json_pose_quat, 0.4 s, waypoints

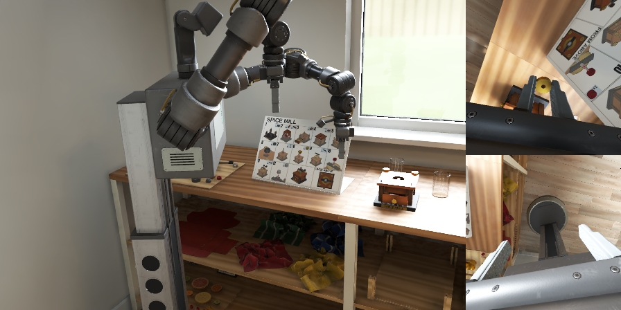R 317 -21 468, 0 0 -100, 0 -100 0, 110. L 569 308 181, 0 0 -100, 12 99 0, 23. Base. Camera 318 -1318 755, -10 94 -33, 99 9 -6
{"right": {"position": [0.317, -0.021, 0.468], "rotation": [0.000, -1.000, 0.000, 0.001], "gripper": 0.110}, "left": {"position": [0.569, 0.308, 0.181], "rotation": [0.002, -0.060, -0.998, -0.001], "gripper": 0.023}, "base": [0.000, 0.000, 0.000]}

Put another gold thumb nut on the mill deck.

{"right": {"position": [0.316, -0.020, 0.468], "rotation": [0.000, -1.000, 0.000, 0.000]}, "left": {"position": [0.568, 0.310, 0.181], "rotation": [0.001, -0.060, -0.998, -0.001], "gripper": 0.000}, "base": [0.032, -0.001, -0.086]}
